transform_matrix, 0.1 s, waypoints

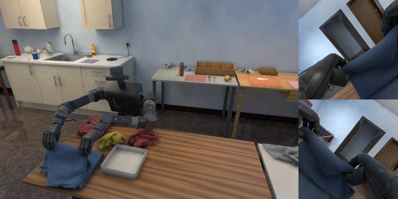R 824 -102 135, 54 18 -82, 78 26 57, 3, tips 20 43 122, 20 62 126, 4 59 125, -13 55 122, -28 57 109. L 813 94 135, 57 -5 -82, -82 7 -57, 5, tips 14 -41 122, 22 -62 126, 4 -62 126, -13 -57 122, -27 -57 109. Base. Camera 1499 708 843, -86 -29 -42, -32 95 -2
right matrix: -0.320 0.778 0.541 0.824 0.948 0.262 0.184 -0.102 0.001 0.571 -0.821 0.135; gripper: 0.003; thumb: 0.020 0.043 0.122; index: 0.020 0.062 0.126; middle: 0.004 0.059 0.125; ring: -0.013 0.055 0.122; little: -0.028 0.057 0.109
left matrix: -0.085 -0.819 0.567 0.813 -0.996 0.071 -0.047 0.094 -0.002 -0.569 -0.822 0.135; gripper: 0.005; thumb: 0.014 -0.041 0.122; index: 0.022 -0.062 0.126; middle: 0.004 -0.062 0.126; ring: -0.013 -0.057 0.122; little: -0.027 -0.057 0.109
base: 0.000 0.000 0.000

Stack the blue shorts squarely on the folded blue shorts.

right matrix: -0.323 0.826 0.462 0.783 0.947 0.282 0.157 -0.104 0.000 0.488 -0.873 0.103; gripper: 0.000; thumb: 0.018 0.060 0.114; index: 0.020 0.048 0.120; middle: 0.005 0.053 0.122; little: -0.027 0.056 0.109
left matrix: -0.085 -0.869 0.488 0.773 -0.996 0.075 -0.040 0.091 -0.002 -0.490 -0.872 0.103; gripper: 0.000; thumb: 0.018 -0.060 0.115; index: 0.020 -0.047 0.121; middle: 0.004 -0.053 0.122; ring: -0.013 -0.055 0.121; little: -0.027 -0.058 0.109
